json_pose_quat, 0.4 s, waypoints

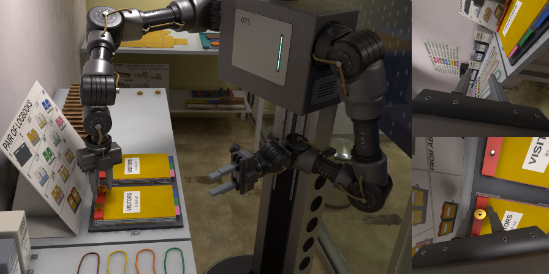R 567 -128 904, 0 0 -100, -99 12 0, 33. L 366 113 968, 99 -6 -10, -10 1 -100, 40. Base. Camera 1024 861 1616, -57 -68 -46, -78 62 5
{"right": {"position": [0.567, -0.128, 0.904], "rotation": [0.002, 0.664, -0.748, 0.001], "gripper": 0.033}, "left": {"position": [0.366, 0.113, 0.968], "rotation": [0.461, -0.507, 0.541, -0.488], "gripper": 0.040}, "base": [0.000, 0.000, 0.000]}

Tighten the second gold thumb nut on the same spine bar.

{"right": {"position": [0.568, -0.128, 0.904], "rotation": [0.001, 0.924, -0.381, 0.001]}, "left": {"position": [0.366, 0.113, 0.969], "rotation": [0.461, -0.507, 0.540, -0.489]}}
